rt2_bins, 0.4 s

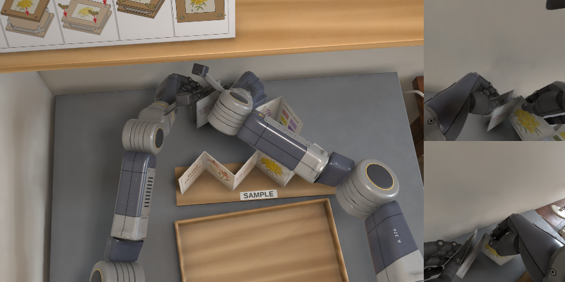R 686 -25 128, 24 21 -95, 56 -83 -4, 0, tips 16 43 124, 21 54 126, 4 51 124, -12 48 121, -27 49 109. L 707 55 128, 11 -70 -71, -99 -17 1, 0, tips 16 -43 123, 21 -54 125, 4 -51 124, -12 -48 121, -28 -50 109. Base. Camera 180 133 1229, 34 -7 -94, -20 -98 0

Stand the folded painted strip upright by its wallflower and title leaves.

0 128 128 128 119 124 128 255 128 128 128 128 128 128 128 128 128 128 128 128 128 128 128 142 140 128 130 117 136 255 127 128 128 128 128 128 128 127 129 128 127 128 128 128 128 128 128 128
